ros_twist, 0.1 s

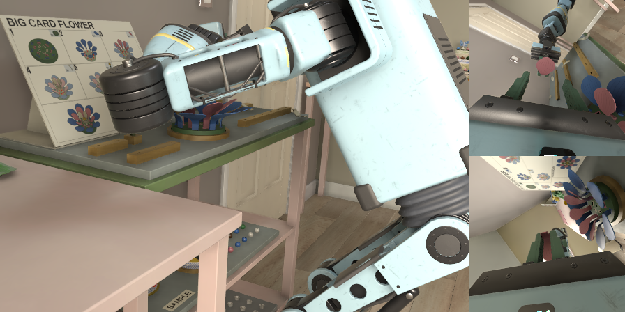R 455 -95 1011, 21 97 -7, -28 -1 -96, 15. L 394 10 1025, 26 -96 -9, -25 3 -97, 66. Base. Camera -214 1119 1085, 44 -86 -25, -88 -47 5

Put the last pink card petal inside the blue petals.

right_twist: {linear: {x: 0.000, y: 0.000, z: 0.000}, angular: {x: 0.00, y: 0.00, z: 0.00}}
right_gripper: {position: 0.012}
left_twist: {linear: {x: 0.024, y: -0.088, z: -0.005}, angular: {x: -0.02, y: 0.01, z: 0.03}}
left_gripper: {position: 0.066}
cmd_vel: {linear: {x: 0.000, y: 0.000}, angular: {z: 0.00}}
